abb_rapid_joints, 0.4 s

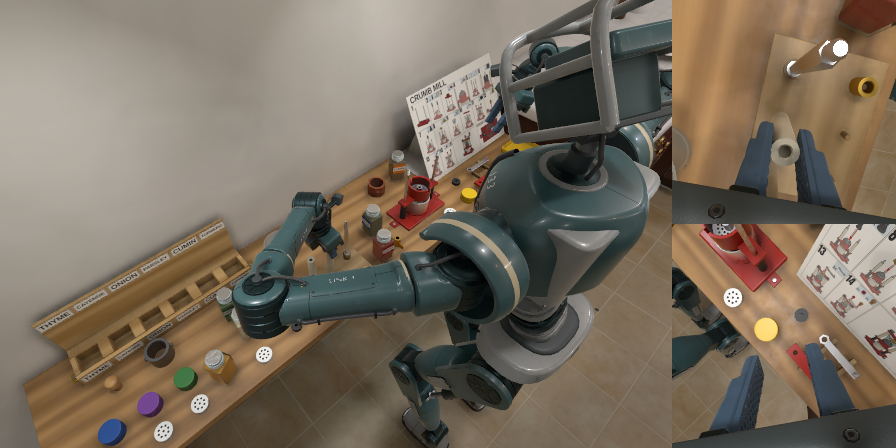R joints 86 95 -74 125 -73 82 -28, 344 -344 252, 17 30 -94, 86 -51 -1, 37. L joints 88 61 -105 114 -90 66 -38, 403 227 94, 0 -20 -98, -100 -1 1, 19. Torso joints 413. Base. Camera -95 575 905, 52 -39 -76, -64 -77 -4
T_ROB_R: MoveAbsJ [85.7,94.6,-73.7,124.7,-72.9,82.0,-28.3], vmax, fine, tool0;
T_ROB_R: g_MoveTo 36.8;
T_ROB_L: MoveAbsJ [88.4,61.1,-105.4,113.7,-89.9,65.7,-38.1], vmax, fine, tool0;
T_ROB_L: g_MoveTo 19.4;
Set_torso [412.8];
Set_base [0.0,0.0,0.0];

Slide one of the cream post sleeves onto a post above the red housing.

T_ROB_L: MoveAbsJ [92.0,62.2,-102.7,115.5,-86.4,70.4,-37.5], vmax, fine, tool0;
T_ROB_L: g_MoveTo 12.4;
Set_base [0.0,-0.1,0.0];
